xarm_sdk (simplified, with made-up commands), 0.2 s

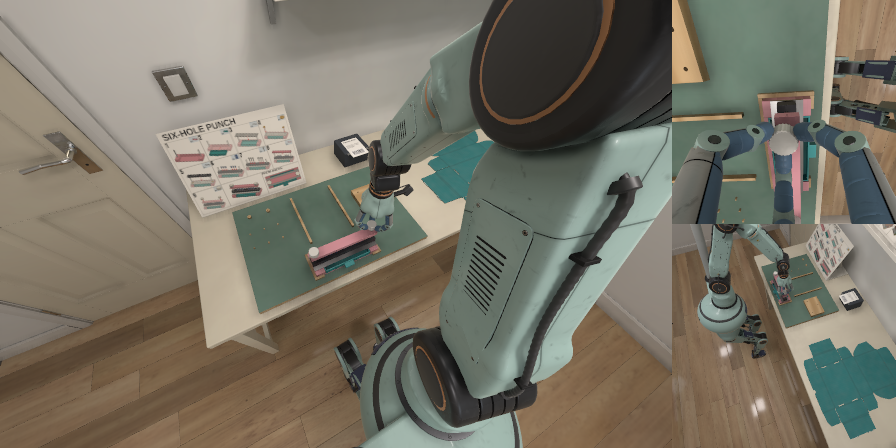R 332 -85 910, 1 0 -100, -83 56 -1, 23, tips 0 -20 146, 16 9 145, -17 9 146. Base. Head -26 56. Camera 39 179 1469, 51 -25 -83, -44 -90 0
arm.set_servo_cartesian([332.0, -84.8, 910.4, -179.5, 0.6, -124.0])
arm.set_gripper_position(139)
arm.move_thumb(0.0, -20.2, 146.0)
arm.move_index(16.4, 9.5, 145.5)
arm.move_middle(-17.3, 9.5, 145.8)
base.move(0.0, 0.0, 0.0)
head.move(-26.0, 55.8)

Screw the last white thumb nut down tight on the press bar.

arm.set_servo_cartesian([329.9, -85.6, 908.3, -179.5, 0.6, -121.6])
arm.set_gripper_position(49)
arm.move_thumb(0.0, -6.1, 139.6)
arm.move_index(0.7, -0.3, 136.2)
arm.move_middle(-0.3, -0.1, 136.5)
base.move(0.0, -0.2, 0.0)
